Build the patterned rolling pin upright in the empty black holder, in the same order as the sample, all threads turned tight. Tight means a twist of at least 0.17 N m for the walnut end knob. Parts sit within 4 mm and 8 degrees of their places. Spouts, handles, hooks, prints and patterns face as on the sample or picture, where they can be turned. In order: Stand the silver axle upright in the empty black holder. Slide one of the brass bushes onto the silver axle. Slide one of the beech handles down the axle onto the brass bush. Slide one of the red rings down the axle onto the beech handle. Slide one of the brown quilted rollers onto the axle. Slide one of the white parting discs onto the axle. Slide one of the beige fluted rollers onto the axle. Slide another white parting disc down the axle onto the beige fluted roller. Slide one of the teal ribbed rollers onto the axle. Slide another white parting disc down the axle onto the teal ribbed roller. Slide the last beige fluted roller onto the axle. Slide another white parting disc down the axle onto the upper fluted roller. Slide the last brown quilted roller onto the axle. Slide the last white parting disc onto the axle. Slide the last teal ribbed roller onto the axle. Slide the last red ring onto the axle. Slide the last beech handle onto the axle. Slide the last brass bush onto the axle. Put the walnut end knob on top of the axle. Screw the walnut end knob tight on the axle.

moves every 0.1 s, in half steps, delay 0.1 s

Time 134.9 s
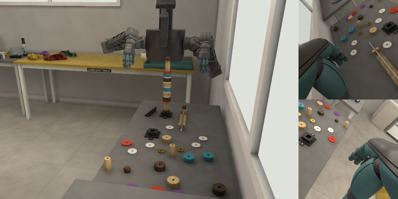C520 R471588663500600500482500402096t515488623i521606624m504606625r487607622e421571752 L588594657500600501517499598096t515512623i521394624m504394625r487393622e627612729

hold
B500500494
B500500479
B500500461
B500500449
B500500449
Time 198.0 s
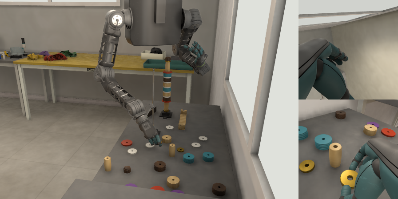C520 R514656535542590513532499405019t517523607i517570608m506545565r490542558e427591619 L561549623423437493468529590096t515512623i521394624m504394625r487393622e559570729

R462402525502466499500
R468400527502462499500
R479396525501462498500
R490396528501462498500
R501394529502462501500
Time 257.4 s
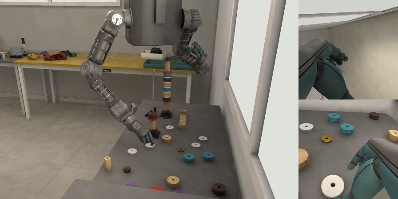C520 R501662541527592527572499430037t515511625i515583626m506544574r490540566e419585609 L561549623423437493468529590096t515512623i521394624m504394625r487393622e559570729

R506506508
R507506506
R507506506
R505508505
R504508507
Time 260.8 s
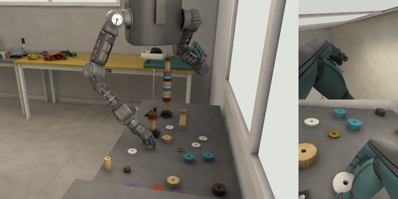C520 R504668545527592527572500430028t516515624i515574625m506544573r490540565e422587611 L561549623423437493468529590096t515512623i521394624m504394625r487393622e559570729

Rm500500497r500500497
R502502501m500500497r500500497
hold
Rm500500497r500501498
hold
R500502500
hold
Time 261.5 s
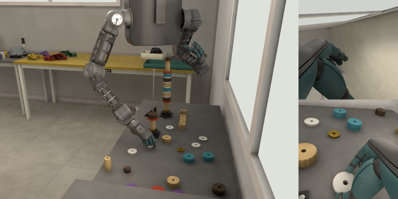C520 R504668544527592527572500430028t516515624i516573625m507544567r490541559e422588611 L561549623423437493468529590096t515512623i521394624m504394625r487393622e559570729

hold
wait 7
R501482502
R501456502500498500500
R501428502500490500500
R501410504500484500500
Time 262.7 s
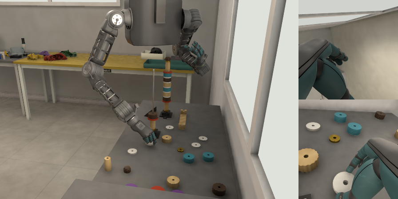C520 R505660545526592528574500433025t516517624i516571625m507544567r490541559e418586611 L561549623423437493468529590096t515512623i521394624m504394625r487393622e559570729

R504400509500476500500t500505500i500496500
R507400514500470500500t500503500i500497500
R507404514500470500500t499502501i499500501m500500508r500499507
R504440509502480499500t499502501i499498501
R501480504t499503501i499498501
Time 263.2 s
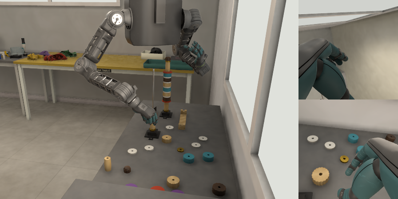C520 R506637548519593532586500450017t515523624i516567625m507543570r490540563e411580605 L561549623423437493468529590096t515512623i521394624m504394625r487393622e559570729

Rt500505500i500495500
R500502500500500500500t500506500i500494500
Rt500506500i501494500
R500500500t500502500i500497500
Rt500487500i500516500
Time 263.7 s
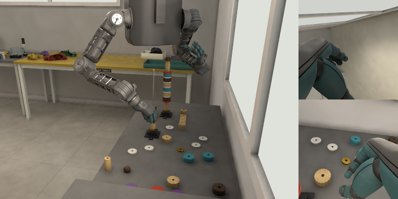C520 R506636549519592533587500451006t515530625i516560626m507544574r490540566e411579604 L561549623423437493468529590096t515512623i521394624m504394625r487393622e559570729

Rt500480500i499523500
hold
hold
hold
hold
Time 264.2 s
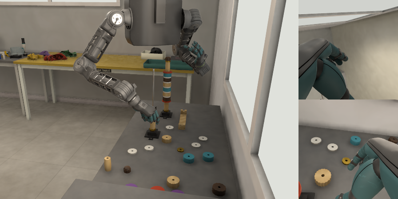C520 R506636549519592533587500451038t515510625i515583626m507544575r490540566e411579604 L561549623423437493468529590096t515512623i521394624m504394625r487393622e559570729

hold
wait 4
R494512490500506500500
R489526478500512500500
R482540466500520500500
R476548456500526500500
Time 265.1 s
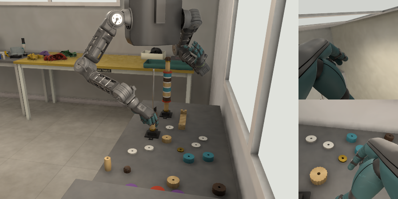C520 R504641544522592532583500444038t515510625i515583626m507544575r490540566e412580605 L561549623423437493468529590096t515512623i521394624m504394625r487393622e559570729

R474554456500530500500
R476556458500530500500
R480554468500528500500
R488550476498526499500
R493546486498518499500
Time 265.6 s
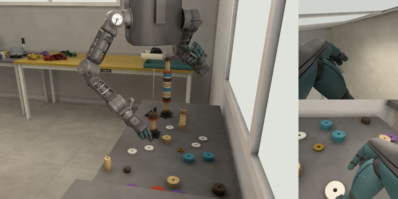C520 R498655534530592525565500424038t515510625i515583626m507544575r490540566e416584608 L561549623423437493468529590096t515512623i521394624m504394625r487393622e559570729

R497540495500510500500
R501524498
hold
hold
hold
R499502502
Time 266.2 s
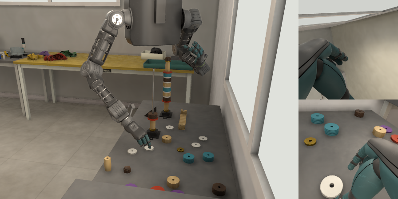C520 R498661533531592524562499422038t515510625i515583626m507544575r490540566e419585609 L561549623423437493468529590096t515512623i521394624m504394625r487393622e559570729

R503504505
R507506506
R509506506499500502500
R507506506
R507506506
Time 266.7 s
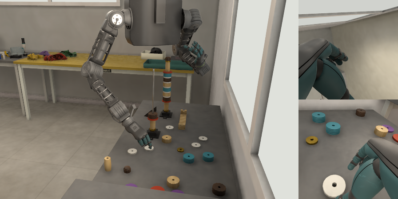C520 R499662535530592524562500422038t515510625i515583626m507544575r490540566e420586609 L561549623423437493468529590096t515512623i521394624m504394625r487393622e559570729

R507508506
R507508506
R507508506
R507508506
R507508506
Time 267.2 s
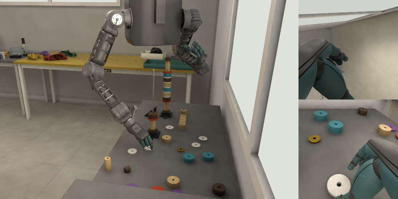C520 R501664536530592524562500422038t515510625i515583626m507544575r490540566e421587610 L561549623423437493468529590096t515512623i521394624m504394625r487393622e559570729

R505508505
R505510505
R505510505
R503508503
R501508502
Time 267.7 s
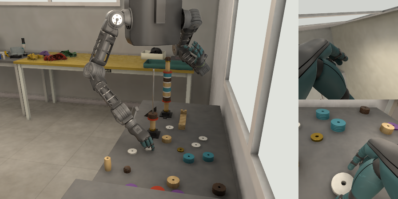C520 R502667538530592524562500422038t515510625i515583626m507544575r490540566e423588610 L561549623423437493468529590096t515512623i521394624m504394625r487393622e559570729

R502508501
R502506501
R502504501
R500504500
hold
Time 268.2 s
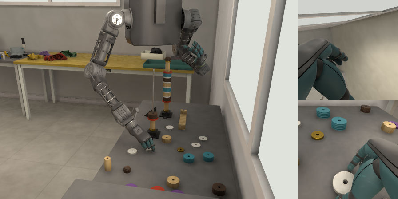C520 R503668538530592524562500422038t515510625i515583626m507544575r490540566e423588610 L561549623423437493468529590096t515512623i521394624m504394625r487393622e559570729

R500500500
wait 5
Rt500506500i500496500
hold
R500502500
Rt499504500i500494500
hold
Rt499504500i500494500
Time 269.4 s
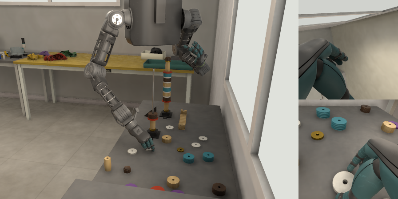C520 R503668538530592524562500422031t516515625i515578626m507544575r490540566e423588610 L561549623423437493468529590096t515512623i521394624m504394625r487393622e559570729

Rt499504500i500493500
Ri500493500
Rt500503499i501495499m500500499r500500499
Rt500506499i501494498m500500497r500500497
hold
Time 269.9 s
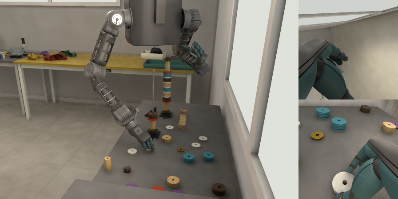C520 R503668537530592523562500421028t515516624i515574626m507544573r490540565e423588610 L561549623423437493468529590096t515512623i521394624m504394625r487393622e559570729

Rt500507499i500492499m500500497r500500497
Rm500500497r500500497
hold
Ri501493499m500500497r500501497
hold
hold
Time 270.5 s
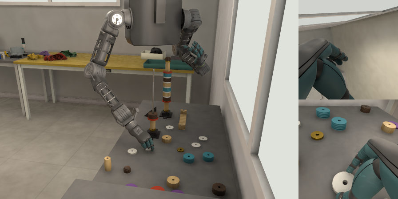C520 R503668538530592523562500421027t515516624i515573626m507544568r490541560e423588610 L561549623423437493468529590096t515512623i521394624m504394625r487393622e559570729

hold
R499504502
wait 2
R499482502499498502500
R501456504499496502500
R502426507500492500500
R503408511501486498500
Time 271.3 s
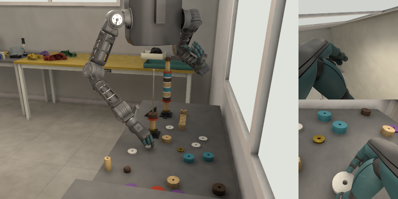C520 R503660539529593524564500424027t515516624i515573626m507544568r490541560e419586611 L561549623423437493468529590096t515512623i521394624m504394625r487393622e559570729

R504400516500478500500
R507400519500474500500
R509400521500470500500
R508402523502468499500
R506402524502470499500
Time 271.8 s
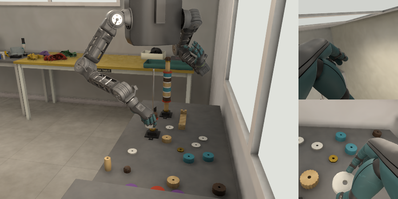C520 R504633544522593530581500441027t515516624i515573626m507544568r490541560e410579605 L561549623423437493468529590096t515512623i521394624m504394625r487393622e559570729

R506402522500470500500
R506402524500472500500
R506402524502474501500
R503402526502476501500
R503402526502476499500
